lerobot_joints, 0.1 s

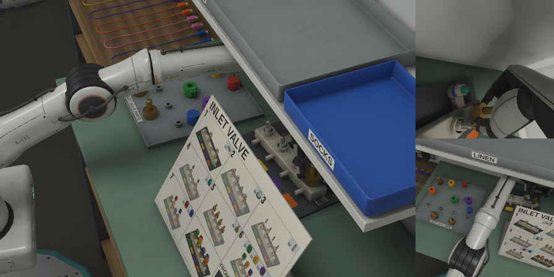R joints 0 57 33 -70 90 11, 839 -162 63, -26 -34 -90, 76 -65 3, 16, tips 20 40 176, 21 90 178, 10 64 89, -14 61 79, -31 59 72. Torso joints 320. Base. Camera 407 -1131 1130, 14 72 -68, 98 -22 -3
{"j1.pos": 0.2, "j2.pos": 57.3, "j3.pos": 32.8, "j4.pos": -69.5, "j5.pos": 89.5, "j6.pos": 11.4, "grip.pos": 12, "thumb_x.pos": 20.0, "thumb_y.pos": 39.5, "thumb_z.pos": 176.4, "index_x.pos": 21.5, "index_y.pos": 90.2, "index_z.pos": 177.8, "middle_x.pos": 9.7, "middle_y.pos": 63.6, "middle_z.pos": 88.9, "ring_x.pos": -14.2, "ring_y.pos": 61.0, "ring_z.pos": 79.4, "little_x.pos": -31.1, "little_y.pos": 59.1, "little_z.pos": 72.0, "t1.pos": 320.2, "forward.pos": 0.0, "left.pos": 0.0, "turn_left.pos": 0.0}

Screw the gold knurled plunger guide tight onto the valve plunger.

{"j1.pos": 0.2, "j2.pos": 57.6, "j3.pos": 32.3, "j4.pos": -69.5, "j5.pos": 89.8, "j6.pos": 11.2, "grip.pos": 1, "thumb_x.pos": 21.4, "thumb_y.pos": 47.5, "thumb_z.pos": 174.4, "index_x.pos": 22.5, "index_y.pos": 83.2, "index_z.pos": 175.8, "middle_x.pos": 9.6, "middle_y.pos": 63.8, "middle_z.pos": 89.6, "ring_x.pos": -14.7, "ring_y.pos": 60.8, "ring_z.pos": 79.5, "little_x.pos": -30.5, "little_y.pos": 59.0, "little_z.pos": 72.5, "t1.pos": 320.2, "forward.pos": -0.1, "left.pos": 0.3, "turn_left.pos": 0.0}
